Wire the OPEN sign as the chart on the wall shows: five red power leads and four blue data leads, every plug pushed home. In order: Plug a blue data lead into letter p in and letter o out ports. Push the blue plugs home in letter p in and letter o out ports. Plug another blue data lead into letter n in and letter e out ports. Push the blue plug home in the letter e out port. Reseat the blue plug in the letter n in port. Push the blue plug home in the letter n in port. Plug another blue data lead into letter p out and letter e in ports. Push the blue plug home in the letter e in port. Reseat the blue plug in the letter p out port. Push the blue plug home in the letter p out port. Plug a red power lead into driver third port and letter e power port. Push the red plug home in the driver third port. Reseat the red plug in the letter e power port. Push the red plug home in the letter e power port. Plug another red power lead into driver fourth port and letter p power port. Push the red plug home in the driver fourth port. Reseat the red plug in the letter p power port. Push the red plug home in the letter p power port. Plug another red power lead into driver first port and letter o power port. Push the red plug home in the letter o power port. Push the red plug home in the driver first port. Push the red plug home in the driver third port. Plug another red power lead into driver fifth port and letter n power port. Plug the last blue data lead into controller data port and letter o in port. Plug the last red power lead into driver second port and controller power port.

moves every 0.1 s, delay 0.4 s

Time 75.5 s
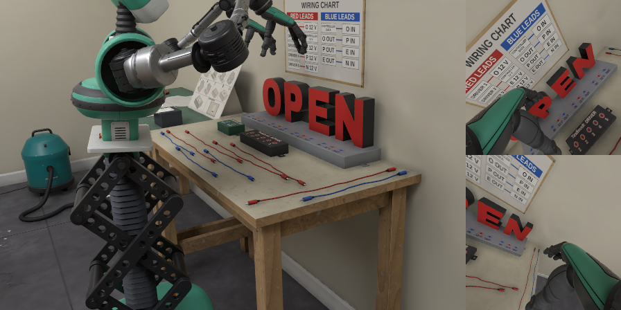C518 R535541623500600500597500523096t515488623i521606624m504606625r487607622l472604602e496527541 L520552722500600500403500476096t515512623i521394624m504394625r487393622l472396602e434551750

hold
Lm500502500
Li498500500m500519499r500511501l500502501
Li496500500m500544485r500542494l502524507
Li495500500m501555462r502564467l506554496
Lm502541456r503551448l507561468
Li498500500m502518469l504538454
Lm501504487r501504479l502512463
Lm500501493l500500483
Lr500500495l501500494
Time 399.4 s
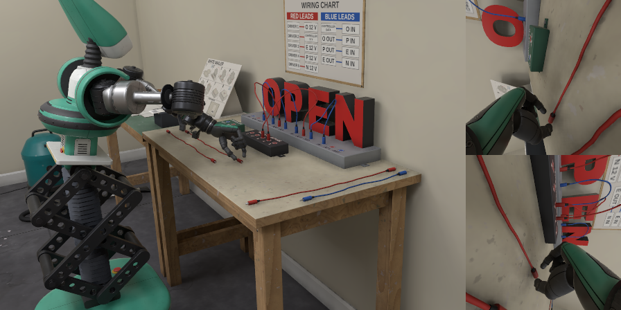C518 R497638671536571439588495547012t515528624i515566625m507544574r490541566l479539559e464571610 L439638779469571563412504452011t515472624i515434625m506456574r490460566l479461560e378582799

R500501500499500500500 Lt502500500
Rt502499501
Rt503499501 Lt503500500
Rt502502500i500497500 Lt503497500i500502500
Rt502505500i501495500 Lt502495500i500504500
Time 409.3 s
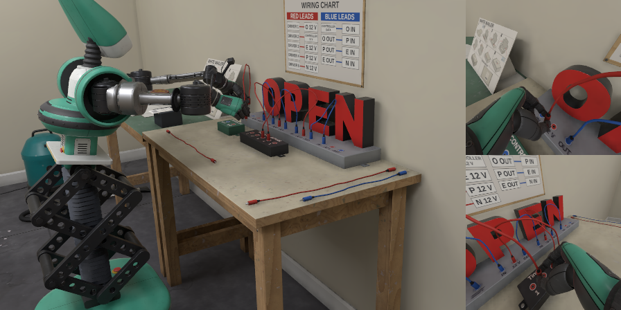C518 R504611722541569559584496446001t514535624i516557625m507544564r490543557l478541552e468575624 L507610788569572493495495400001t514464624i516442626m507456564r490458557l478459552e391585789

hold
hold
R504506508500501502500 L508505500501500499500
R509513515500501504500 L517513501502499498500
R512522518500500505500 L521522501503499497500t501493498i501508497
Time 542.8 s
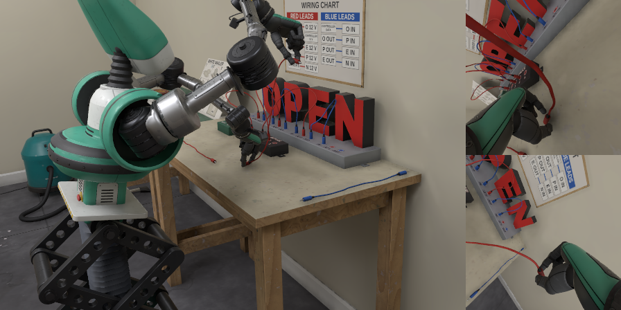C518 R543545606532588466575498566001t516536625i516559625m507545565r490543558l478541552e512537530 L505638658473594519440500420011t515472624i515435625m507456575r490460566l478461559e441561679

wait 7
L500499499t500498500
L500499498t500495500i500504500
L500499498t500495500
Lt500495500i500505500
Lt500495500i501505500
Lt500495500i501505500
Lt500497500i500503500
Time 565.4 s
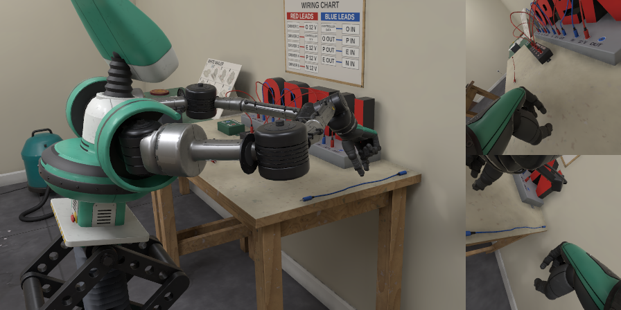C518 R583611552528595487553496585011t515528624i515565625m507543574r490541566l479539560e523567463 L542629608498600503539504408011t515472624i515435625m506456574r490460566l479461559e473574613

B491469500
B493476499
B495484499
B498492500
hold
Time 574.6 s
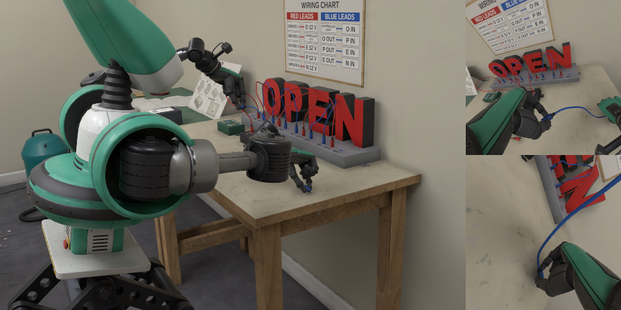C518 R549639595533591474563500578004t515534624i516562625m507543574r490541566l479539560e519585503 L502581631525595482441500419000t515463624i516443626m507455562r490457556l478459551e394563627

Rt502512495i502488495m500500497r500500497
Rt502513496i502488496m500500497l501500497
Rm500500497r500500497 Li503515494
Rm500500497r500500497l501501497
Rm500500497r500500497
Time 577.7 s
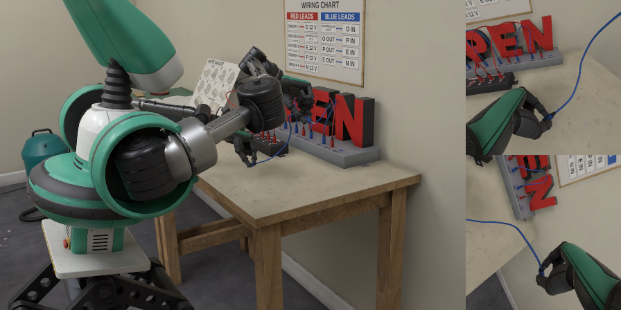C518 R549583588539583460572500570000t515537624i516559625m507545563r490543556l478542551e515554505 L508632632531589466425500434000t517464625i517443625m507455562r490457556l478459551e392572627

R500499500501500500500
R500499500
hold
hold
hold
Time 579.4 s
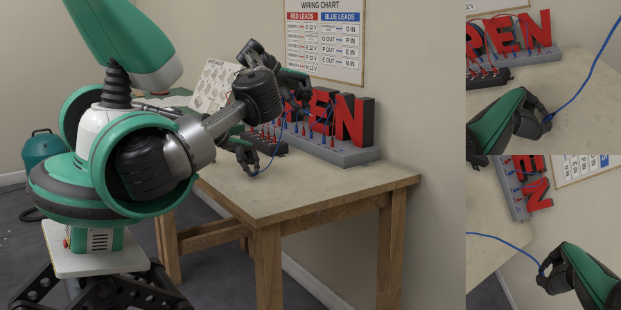C518 R548579588539583461572499569000t515537624i516559625m507545563r490543556l478542551e514551506 L509638631532588466425501434005t517467625i517440626m507455562r490457556l478459551e394572627

Lm500500505r500500502l500501504
Lr500500502l500500502
Lr500500502
L500499499502500502500r500500502
Rt503512496 L501499498506499506500m500500501r500500502
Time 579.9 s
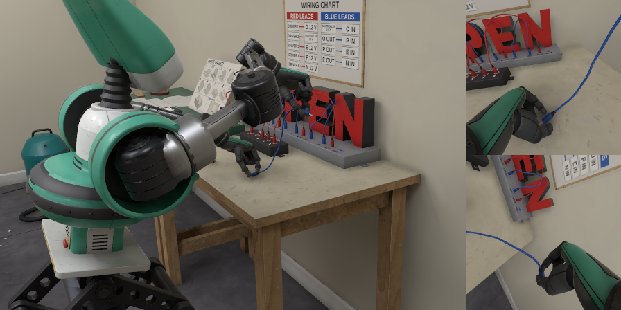C518 R548579588539583461572499569000t515537624i516559625m507545563r490543556l478542551e514551506 L509638631532588466425501434011t515472625i515435626m507456572r490459562l479461558e394572627

L502499497509499509500
L502499497511499511500e516491504
L502499497512499512500
L503498498512499512500
L503499497512499512500
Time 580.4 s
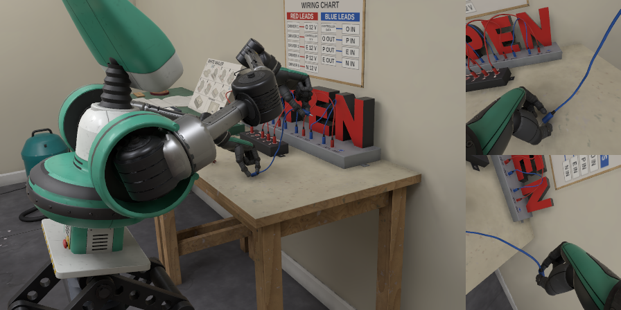C518 R548579588539583461572499569000t515537624i516559625m507545563r490543556l478542551e514551506 L509638630528591469425501433011t515472624i515435626m507456574r490459565l479461559e395572628

L502499497513499512500
L503499497512499512500
L503500497512499512500
L503500497512499511500
L502500497511499510500
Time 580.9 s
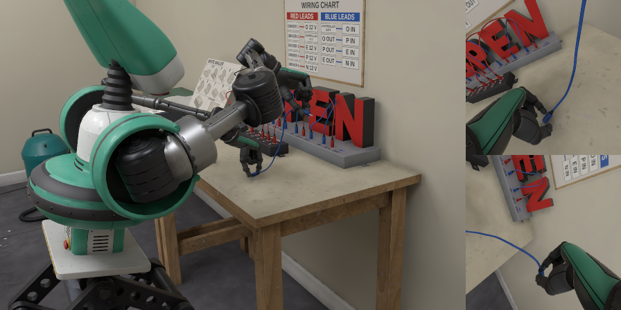C518 R548579588539583461572499569000t516537624i516559625m507545563r490543556l478542551e514552506 L510638630508599491427500432011t515472624i515435626m507456574r490459566l479461559e406568629

L501500498508499508500
L501500499506499506500
hold
L500500499502500502500
hold
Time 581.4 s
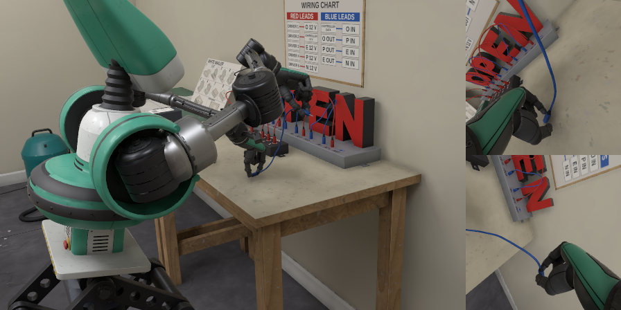C518 R548579588539583461572499569000t516537624i516559625m507545563r490543556l478542551e514552506 L510637629488598513429500430011t515472624i515435626m507456574r490459566l479461559e420564629

hold
Li500502500
L502500499t500496500i500506500
L503501499
Lt500496500i501506499
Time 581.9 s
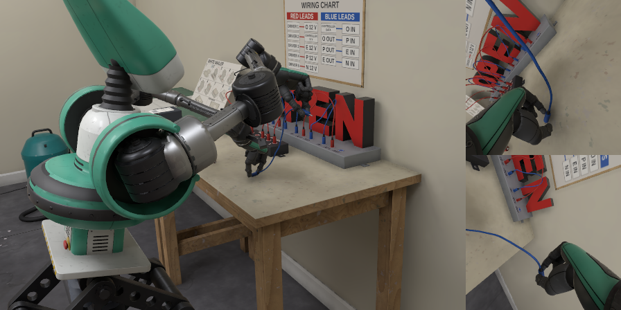C518 R548579588539583461572499569000t516537624i516559625m507545563r490543556l478542551e514552506 L510637629481596519429500429011t515472624i515435626m507456574r490459566l479461559e424563628

Lt500496500i501506500
Li501505500
Lt500501500i500501500
Lt501495498i501505497m500500499
Lt501489496i501510495m500500497r500500497l500500497
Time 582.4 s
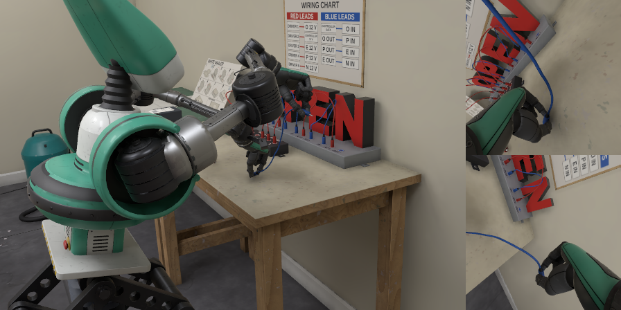C518 R548579588539583461572499569000t516537624i516559625m507545563r490543556l478542551e514552506 L511638629481596519429500429003t515468624i516442626m507456574r490459566l479461559e425564628

Lt502485496i502513495l501500497
Lt501487496i502512496m500500497
Lm500500497r500500497l501499498
Lm500500497l501500498
Rt501512496 Lm500500497r500500497l500500498
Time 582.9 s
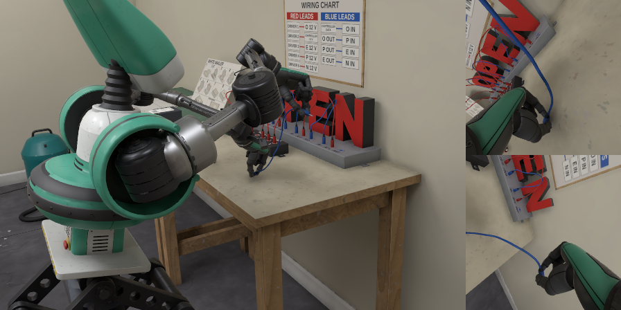C518 R548579588539583461572499569000t516537624i516559625m507545563r490543556l478542551e514552506 L511638629481596519429500429001t515467624i516444625m507456572r490459564l478461558e425564628

Lm500500497r499500497l500500498
hold
Li502513495m500500497r500499497l500499498
hold
Lm500500497r500499498l500499498
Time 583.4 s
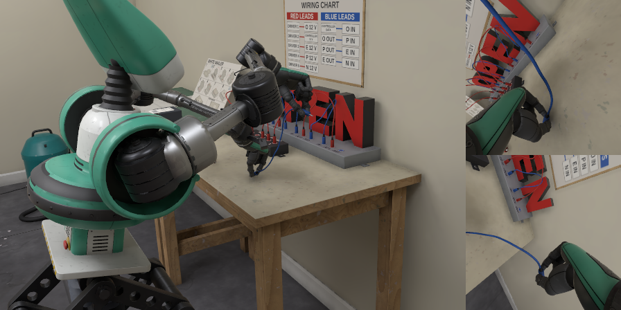C518 R548579588539583461572499569000t516537624i516559625m507545563r490543556l478542551e514552506 L511638629481596519429500429001t515466624i516444625m507456568r491459560l479460554e425564628

hold
R500500499500501501500 L500499500
R499501497502503501500 L500496500499499499500m500499499r500498499l500499499
R499503494505506502500 L500492500497498498500
R499505490509510503500 L499487500496496497500
R499507487511513503500e510497487 L498484499496495496500
R498508486511514503500e509493485 L498484499495495496500
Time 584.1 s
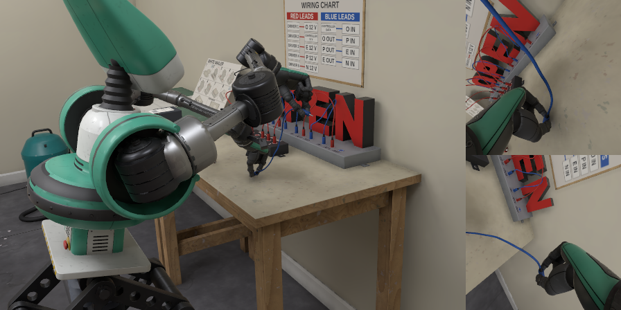C518 R548579588538583460573499569000t515537624i516559625m507545563r490543556l478542551e514552506 L511638629481596519429500429001t515466624i516444625m507456564r490458556l478459551e425564628

R497507486511514504500e510499485 L498484498494494495500
R497509487511514504500e511506487 L497487498494494495500
R497508487512514504500e511505486 L498486497494495494500
R496509487512513504500 L498487496494495494500
R496507487512513503500 L498485495494495494500
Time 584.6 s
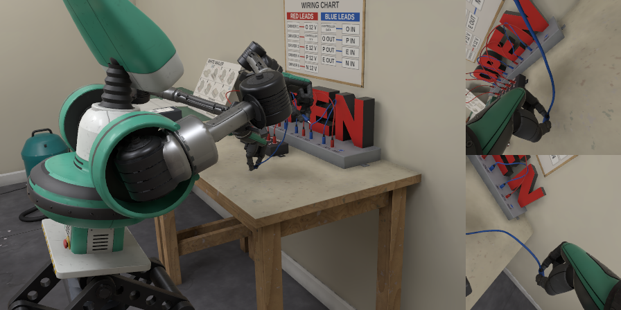C518 R547582583528591469584493553000t515537624i516559625m507545563r490543556l478542551e518551500 L511631628486598511434499425001t515466624i516444625m507455563r490457556l478458550e421562628

R495509487512513503500 L498487494493494494500
R495509488512513503500e509507486 L498488493493495493500
R495509489513513503500e508501484 L498488493493495492500
R493510488513513503500e507499485 L499487492493495492500
R492510488513513503500 L499488491493496492500
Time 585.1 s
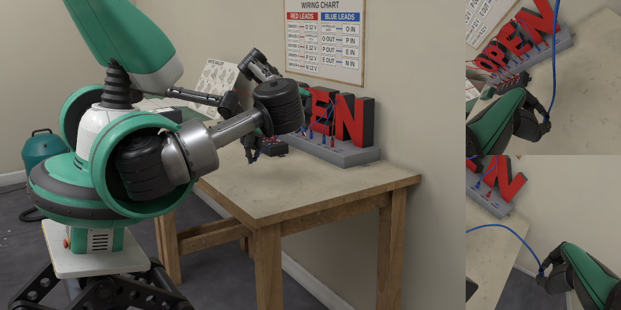C518 R544588576515598485595490528000t515537624i516559625m507545563r490543556l478542551e525555493 L510624626497600498442496418001t515466624i516444625m507455563r490457556l478458550e415562629

R493509489513512503500 L499487491493496492500
R492510489513512503500 L499488490493496492500
R491510489513512502500 L500488489493496491500
R490510490513512502500e504503489 L500488488493496490500
R490511490514512502500e503498488 L500489487493496490500
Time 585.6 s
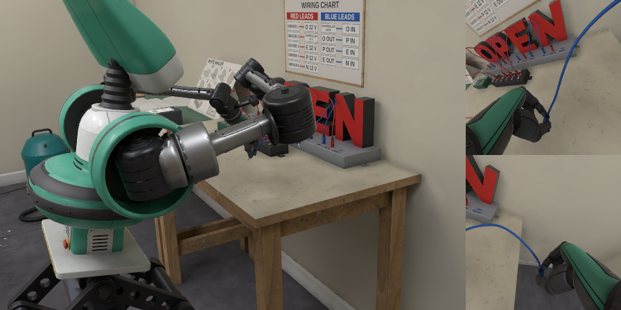C518 R540593571509599507600491501000t515537624i516559625m507545563r490543556l478542551e529557484 L510617622512598485449493414001t515466624i516444625m507455563r490457556l478458550e408563629

R489511490514512501500e504504488 L500489487493497490500
R488511491514511501500e504511491 L501489486493497490500
R489511491514511501500e503513493 L502488486493497490500
R489511492513511501500e503512493 L502488486493498490500
R490510493511509501500 L501491487494498491500
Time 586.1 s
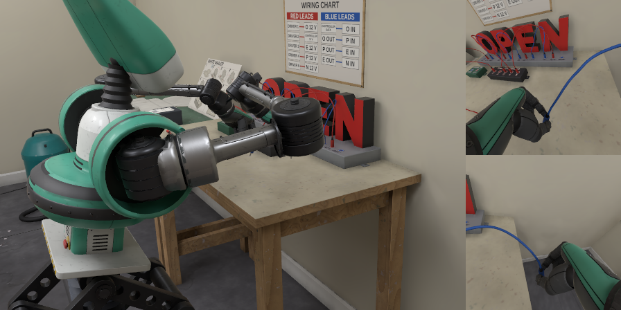C518 R535599566510595530597498477000t515537624i516559625m507545563r490543556l478542551e532561477 L510611615530592474454490412001t515466624i516444625m507455563r490457556l478458550e402564628

R491507496508507500500 L500494490496498493500
R495503498504504500500 L500496495498499496500
hold
hold
hold
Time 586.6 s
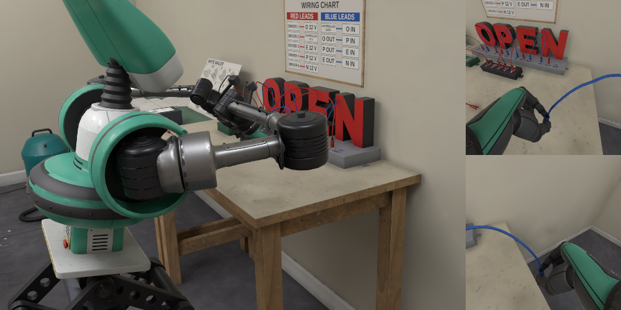C518 R530605562517585550591507459000t515537624i516559625m507545563r490543556l478542551e534567473 L512605607548581465457487411001t515466624i516444625m507455563r490457556l478458550e397566628

hold
B500501500
B500505500
B501510500
B502514500
B502519500
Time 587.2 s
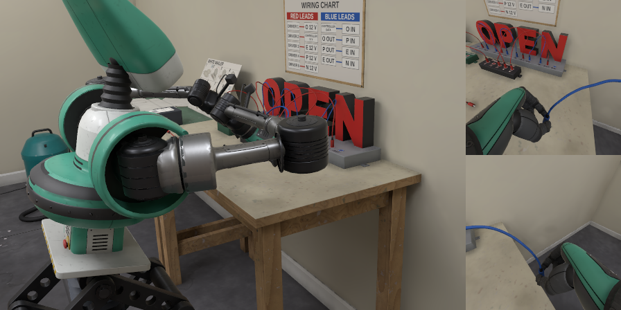C518 R529606562518583553589508456000t515537624i516559625m507545563r490543556l478542551e534568473 L512604606551578464457487411001t515466624i516444625m507455563r490457556l478458550e396567628

B502523500
Lt502488496 B502527500
B502532501
B503536500
B504540500
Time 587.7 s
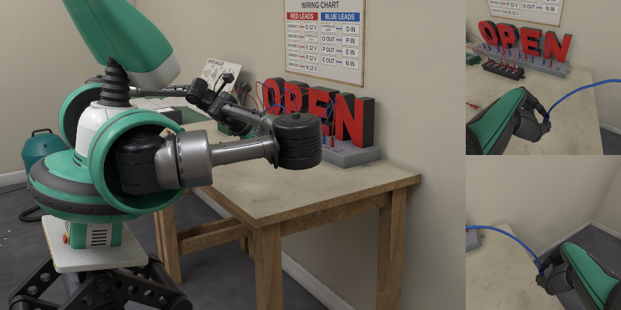C518 R526606569518583553589509456000t515537624i516559625m507545563r490543556l478542551e532568479 L509604613551579464457487411001t515466624i516444625m507455563r490457556l478458550e393567633

B504544500
B504547500
B504550500
B504553501
B504555501
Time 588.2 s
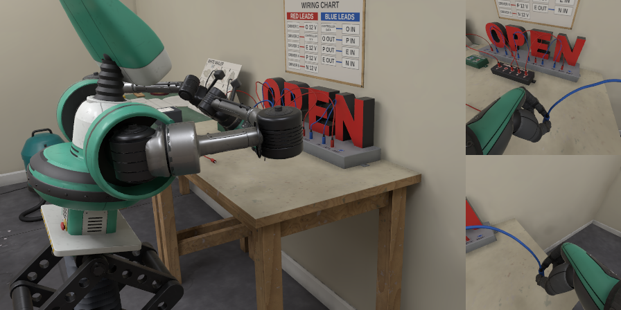C518 R518606587518583553589508456000t515537624i516559625m507545563r490543556l478542551e525568496 L502604631551579464457487411001t515466624i516444625m507455563r490457556l478458550e386566650

B505558500
B505561500
B505563500
B506564500
B506565501
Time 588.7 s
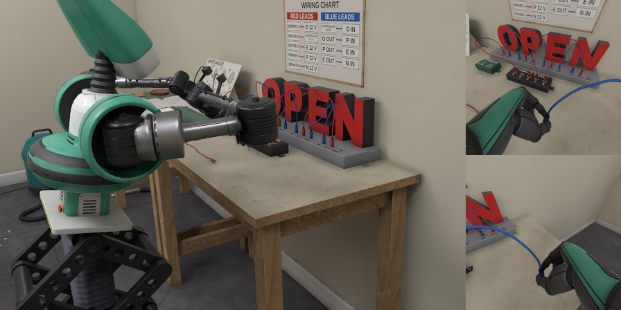C518 R507606613518583553589508456000t515537624i516559625m507545563r490543556l478542551e514568522 L490604657551579464457487411001t515466624i516444625m507455563r490457556l478458550e375566676

B505566501
B506567500
B506567500
B506567500
B505566500
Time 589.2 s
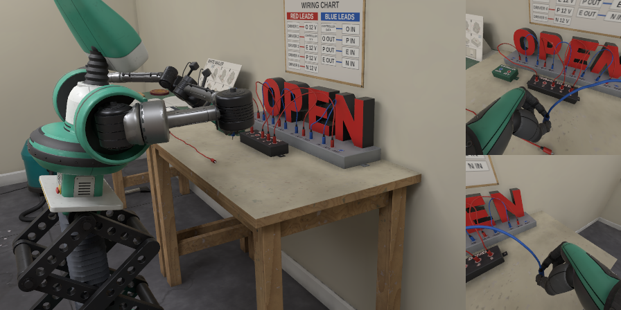C518 R492606649518583553589508456000t515537624i516559625m507545563r490543556l478542551e497568560 L475604693551579464457487410001t515466624i516444625m507455563r490457556l478458550e358567714

B505566501
B506565501
B506564500
B505562500
B505560500
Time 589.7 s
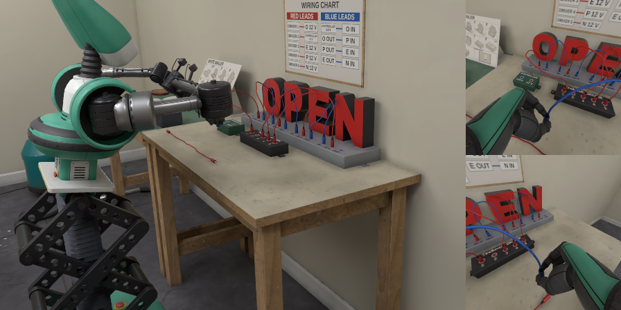C518 R479606680518583553589508456000t515537624i516559625m507545563r490543556l478542551e486568587 L462604724551578464457487410001t515466624i516444625m507455563r490457556l478458550e347566741

B505558500
B505556500
B504553501
B504550501
B504547500
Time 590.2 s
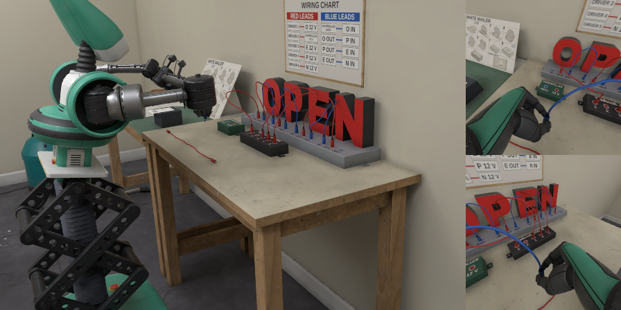C518 R465606711518583553589508456000t515537624i516559625m507545563r490543556l478542551e472568620 L448604755551578464458487410001t515466624i516444625m507455563r490457556l478458550e333567773

B504543500
B503539500
B503535500
Lt503489497 B503532500
B502527500
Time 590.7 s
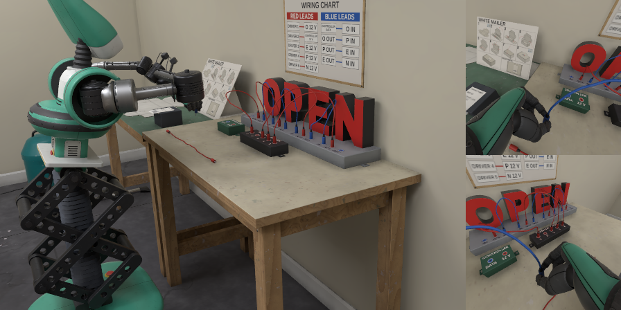C518 R453606739518583553590508456000t515537624i516559625m507545563r490543556l478542551e459568650 L436604783551578465458487410001t515466624i516444625m507455563r490457556l478458550e320567804

B502523500
B502519501
B501514500
B500509500
hold
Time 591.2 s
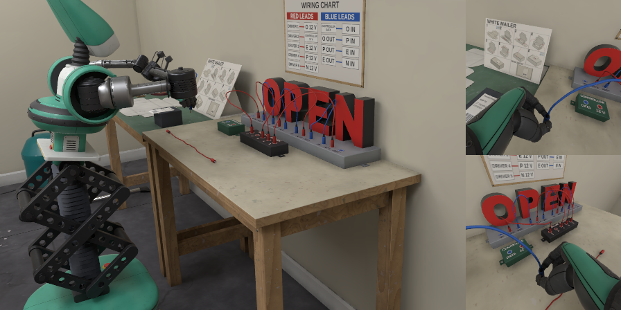C518 R447606753518583552590508456000t515537624i516559625m507545563r490543556l478542551e454568663 L430604797551578464458487410001t516466624i516444625m507455563r490457556l478458550e314567816

hold
hold
hold
Lt501488496
hold
